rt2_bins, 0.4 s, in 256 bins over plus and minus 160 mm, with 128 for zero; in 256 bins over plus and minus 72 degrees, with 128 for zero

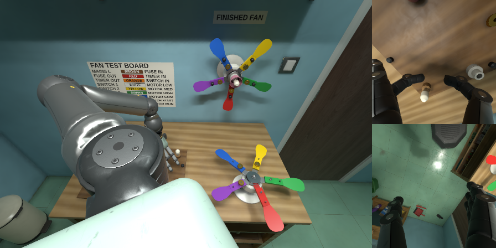R 522 -269 453, 0 0 -100, 0 100 0, 126, tips 0 -75 145, 23 74 147, 0 74 147, -23 74 147. L 198 594 84, 3 -4 -100, -37 93 -5, 35, tips 0 28 129, 23 -101 131, 0 -25 131, -23 -102 129. Base. Head 64 42. Camera 90 77 784, 32 66 -67, 90 -44 0

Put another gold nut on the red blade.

0 128 128 128 128 128 128 0 128 128 128 128 128 128 128 128 128 128 128 128 52 162 110 128 129 203 184 128 128 128 128 128 128 128 128 128 128 128 128 128 128 128 128 128
